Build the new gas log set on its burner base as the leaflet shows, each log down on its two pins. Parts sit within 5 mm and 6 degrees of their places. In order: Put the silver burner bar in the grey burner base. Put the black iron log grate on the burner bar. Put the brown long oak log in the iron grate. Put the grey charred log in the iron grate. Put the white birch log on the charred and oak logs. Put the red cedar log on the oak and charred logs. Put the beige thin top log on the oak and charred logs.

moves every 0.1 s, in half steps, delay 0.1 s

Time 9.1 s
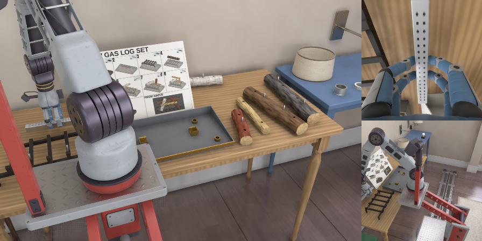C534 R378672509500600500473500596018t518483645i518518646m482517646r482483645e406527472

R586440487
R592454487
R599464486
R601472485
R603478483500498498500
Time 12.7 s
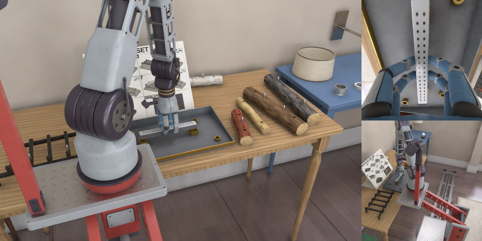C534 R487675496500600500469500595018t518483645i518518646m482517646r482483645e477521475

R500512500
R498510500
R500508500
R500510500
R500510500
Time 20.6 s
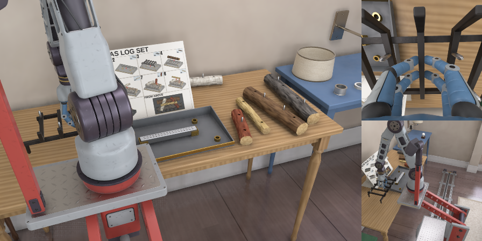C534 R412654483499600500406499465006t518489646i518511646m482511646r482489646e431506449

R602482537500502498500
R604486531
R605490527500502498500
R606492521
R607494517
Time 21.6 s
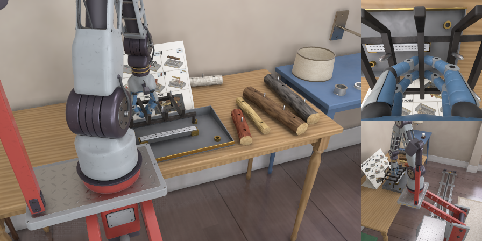C534 R469655495499600500405499468005t518489646i518511646m482511646r482489646e460507456

R587530489
R560536493
R530534497
R508520500
R502502500
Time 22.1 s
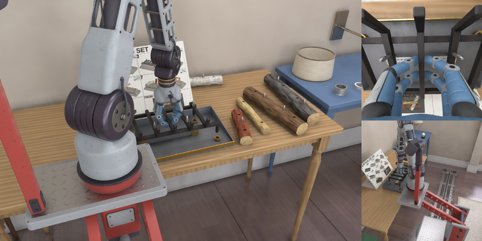C534 R488665493500600500405500469005t519489646i518511646m482511646r482489646e474514465

hold
hold
hold
hold
hold
R500492498
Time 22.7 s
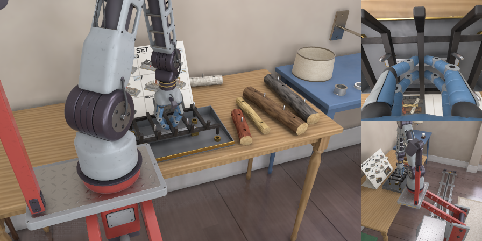C534 R488667493500600500405500469005t519489646i518511646m482511646r482489646e475515466

R500496498498502500500
R500500498
R500500500
R499500498
R500502500
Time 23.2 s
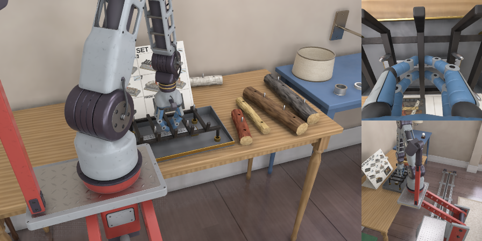C534 R488669493500600499405500470005t518489646i518511646m482511646r482489646e476516468

R500502500
R500500500
R499498498
R499500498
R500500498
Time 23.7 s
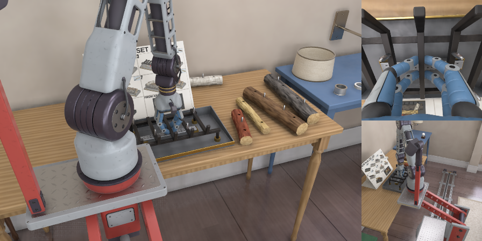C534 R488672493500600499405500470005t518489646i518511646m482511646r482489646e477518471

R500500500
R500500500
hold
hold
R500504500t500518491i500475486m500475486r500526486
R500502500t500506497i500491496m500491496r500509496
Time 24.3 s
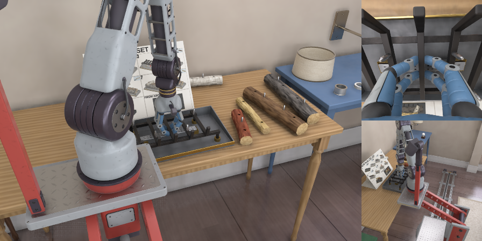C534 R488674493500600499405500469005t519489646i518511646m482511646r482489646e478520473

Rt500499500i500500501m500500501r500500501
R498496500i500501500m500501500r500499500
R498488500t500499500
R500478498i500500499m500500499r500500499
R500460498t500498499i500502499m500502499r500498499
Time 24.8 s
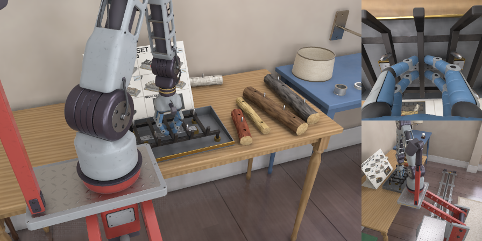C534 R488672493500600499405500470010t519486647i518513647m482513647r482486647e477519472

R500444500t500493500i500508500m500507500r500493500
R500438500t500490500i500511500m500510500r500490500
R500440500t500488501i500512501m500512501r500488501
R500454500t500489500i500512500m500512500r500488500
R500470500t500489500i500512500m500513500r500488500
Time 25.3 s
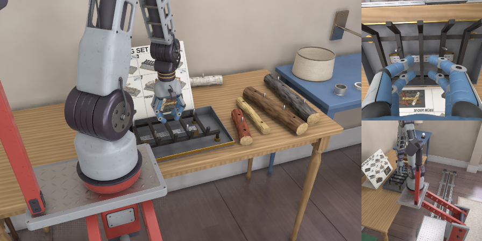C534 R488657493500600500405500470032t519475647i518523647m482523646r482477647e471510459

R500486500t500489500i500512500m500513500r500488500
Rt500488500i500512500m500513500r500488500
Rt500488500i500512500m500512500r500488500
Rt500489500i500512500m500511500r500489500
Rt500494500i500508500r500492500
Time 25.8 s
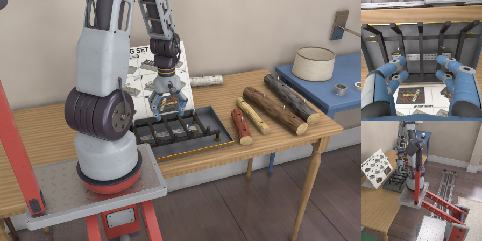C534 R488655493500600499405500470067t519458647i518541647m482541647r482459647e469508455

Rt500497500
R502500500
hold
hold
hold
B500497500
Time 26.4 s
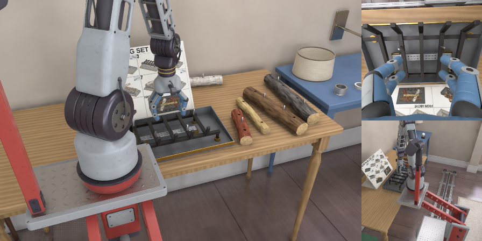C534 R488655493500600499405500470077t519453647i518547647m482547647r482453647e469508455

B500492500
B500483500
B500475500
B500466500
B500459500
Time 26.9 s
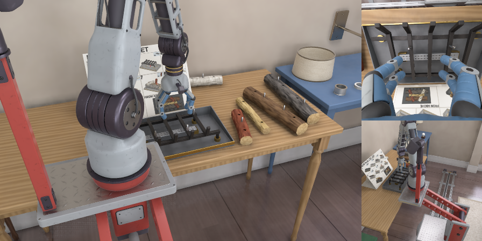C534 R496655495500600499405500470077t519453647i518547647m482547647r482453647e475508457

B500452500
B500446500
B500440500
B499436500
B499433500
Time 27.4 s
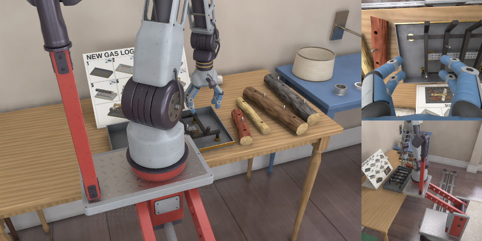C534 R523655504500600499405500470077t519453647i518547647m482547647r482453647e501508465

B500431500
B500430500
B500430500
R500500502 B500431501
B499433501
